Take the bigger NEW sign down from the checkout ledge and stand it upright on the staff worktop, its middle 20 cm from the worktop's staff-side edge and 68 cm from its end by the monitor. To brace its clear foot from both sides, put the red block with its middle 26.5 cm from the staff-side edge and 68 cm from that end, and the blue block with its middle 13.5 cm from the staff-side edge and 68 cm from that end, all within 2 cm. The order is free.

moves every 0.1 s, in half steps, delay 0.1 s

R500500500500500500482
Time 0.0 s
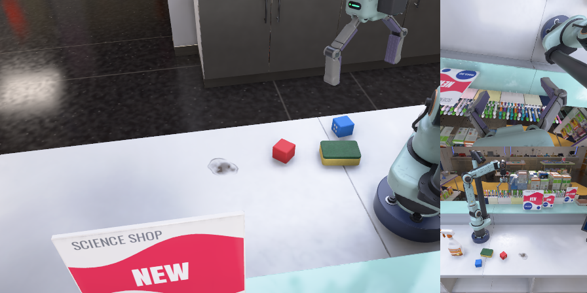C541 R542567361502599487587504549092e598534398

R499506508
R498514520502500500500
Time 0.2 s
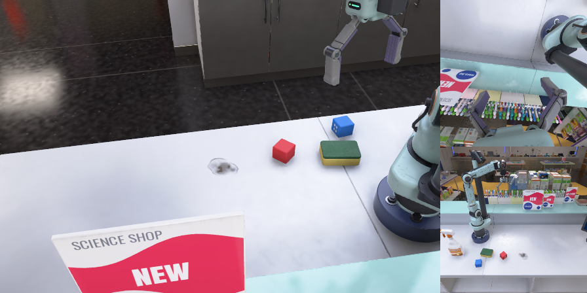C541 R542567362502599487587504549091e598534398

R497526542502502500500
R495540560504502500500
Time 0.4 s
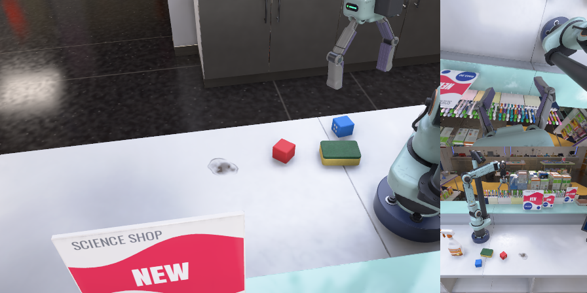C541 R542569364502599488587504549074e599535399

R493552580506504501500
R491562592508504501500
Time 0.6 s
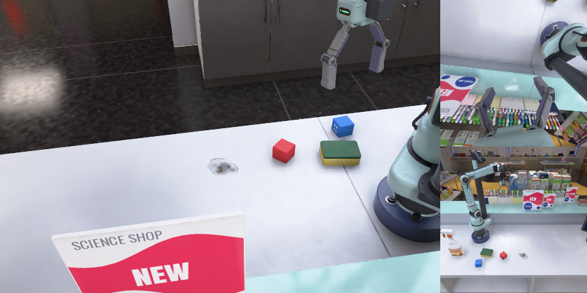C541 R542573370502599489588503548074e600535401

R490568602510506503500
R491570606510506503500
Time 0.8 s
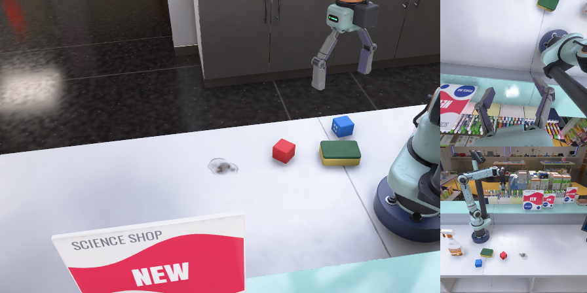C541 R541579379502600491588503547074e603535403

R491570608512506503500
R489570605512506501500
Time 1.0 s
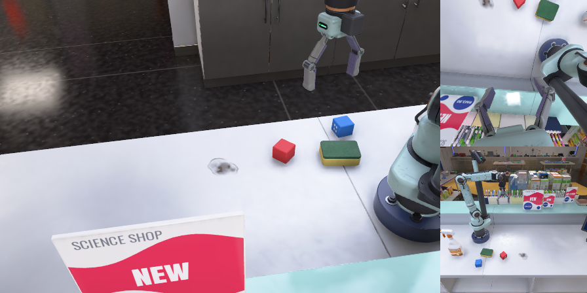C541 R540585389500600494589502545074e606535403

R491572606514506502500
R491572606514508504500
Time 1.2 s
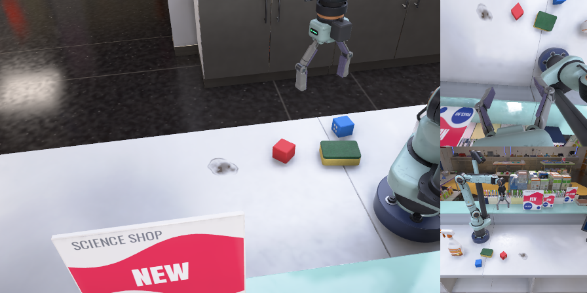C541 R539592398500600498590501544074e606535402

R497572606514508504500
R504574605514508504500
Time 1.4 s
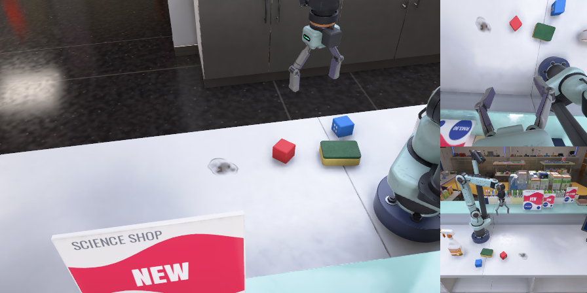C541 R538598408499600502591500541074e605535401

R516576605514506504500
R524576602514508504500
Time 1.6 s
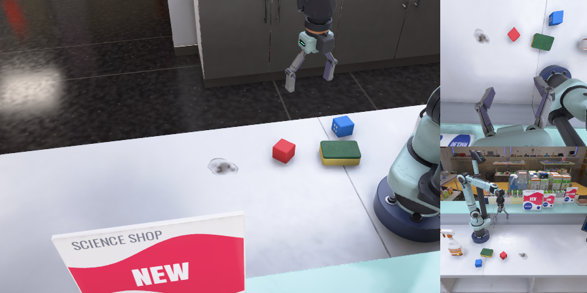C541 R539605418498600506592500539074e603535400

R535576597514508504500
R543576594514508504500
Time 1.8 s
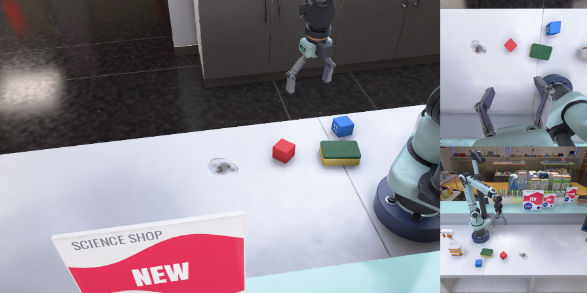C541 R541612427497599510593499537074e601535399

R556574589513506506500
R565572584513506506500
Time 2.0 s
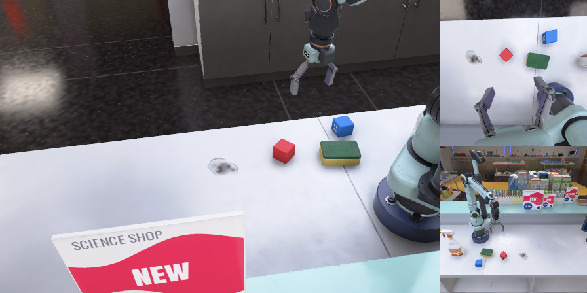C541 R546620436496599514594499535074e598535399

R571572577513506506500
R576572573512508503500
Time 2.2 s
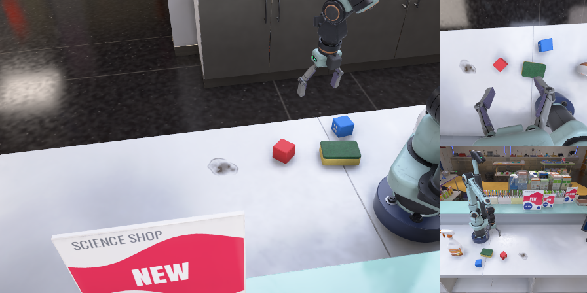C541 R552626443495598517594499533074e595535399

R578572572512508503500e416516514
R580570572512506503500e398528530
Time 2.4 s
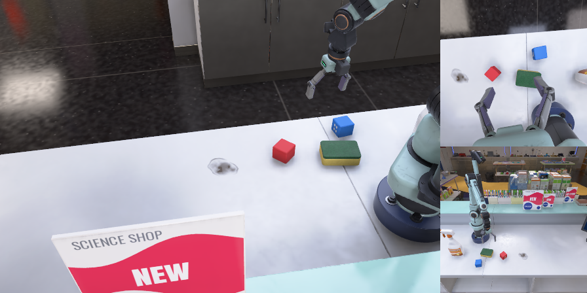C541 R559633450494598521595499531074e590535399

R577570568512504503500e395540554
R571572563510504503500
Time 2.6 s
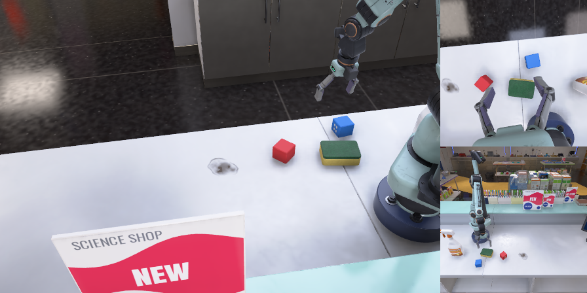C541 R566640457493597525596499529074e581537401

R556570551508504503500
R544568537506504503500
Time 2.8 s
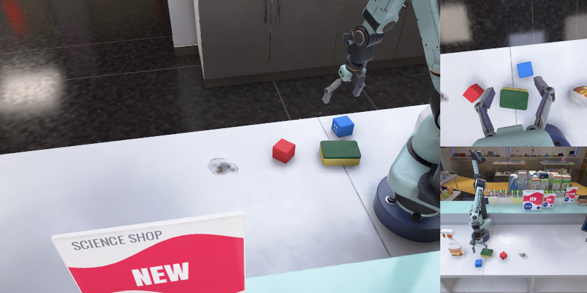C541 R573647462493596527596499528074e571542408

R529558524
R516550514502502500500
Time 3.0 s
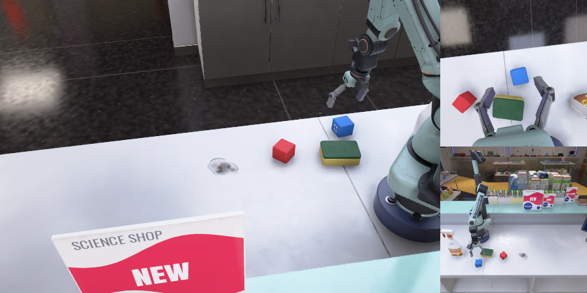C541 R576653465492595529596500527074e566547417

R507532507
R502516502
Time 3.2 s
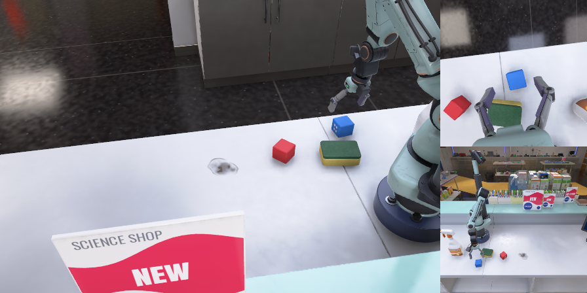C541 R578657467492595530596500526074e563552422

hold
hold
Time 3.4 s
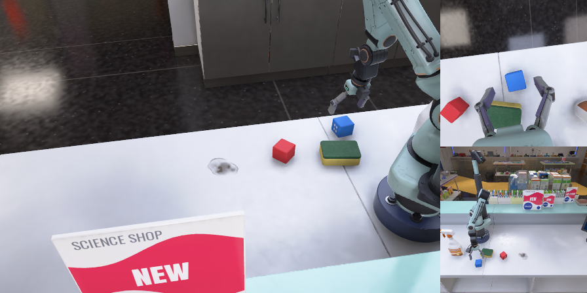C541 R578658467492595530597500526074e562553424

R500502500
R500516500504500502500
R500534500510500503500
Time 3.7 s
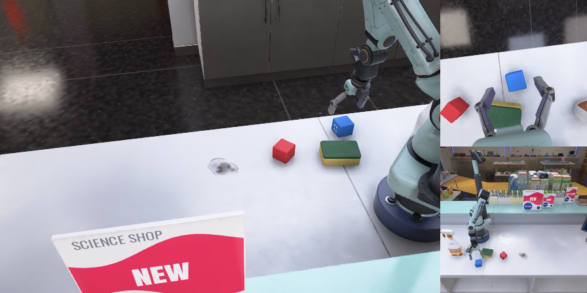C541 R578658467492595530597500526074e562553424

R500550500516500504500
R502556502518500504500
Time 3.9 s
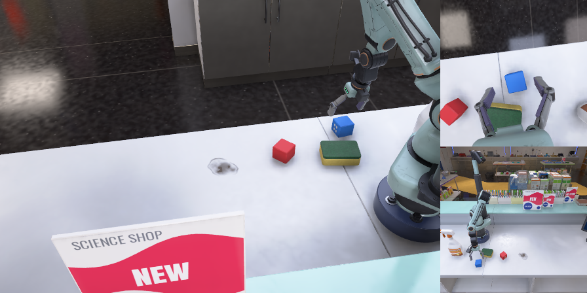C541 R578661467491594532597500526074e560556426

R502552500516500504500
R500544500512498503500
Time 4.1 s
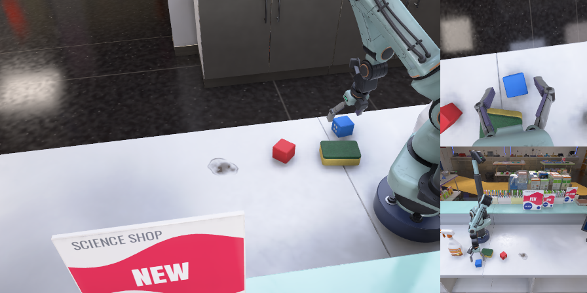C541 R578666467490592537597500526074e557561430

R500532500
R500522500504500502460
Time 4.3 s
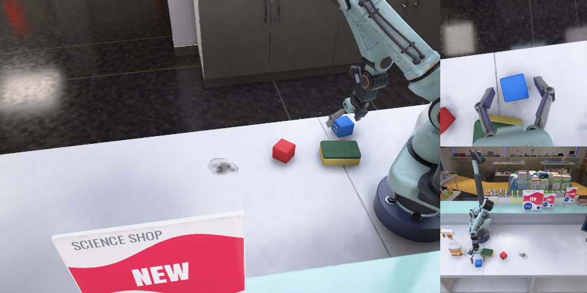C541 R578671467489590541596500526074e555567434

R500512500502500500460
R498508500500500500460
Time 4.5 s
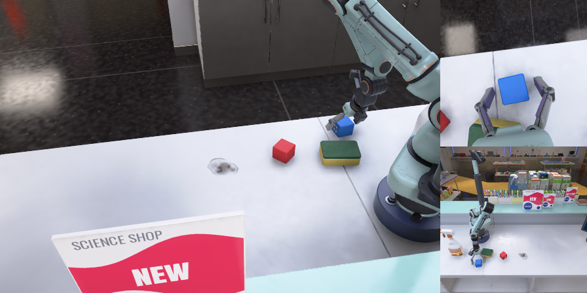C541 R578673467488590542596500527073e554569436

R500504500500500500460
R500502500500500500460
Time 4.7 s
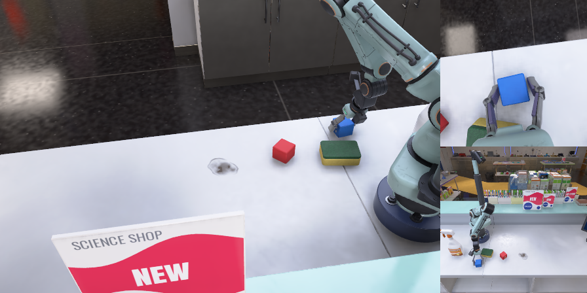C541 R578674467488590543596500527044e554570436

R500502500500500500490
R500502500498500500490
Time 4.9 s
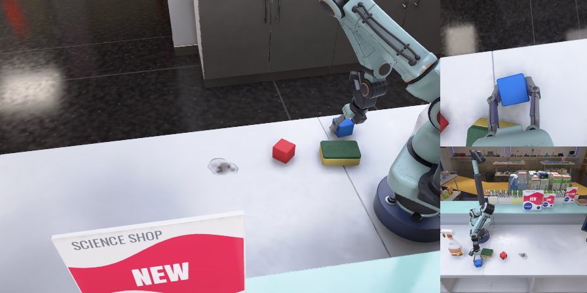C541 R578674467488590543596500527043e554571436

R500502500500500500490
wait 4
R497484506
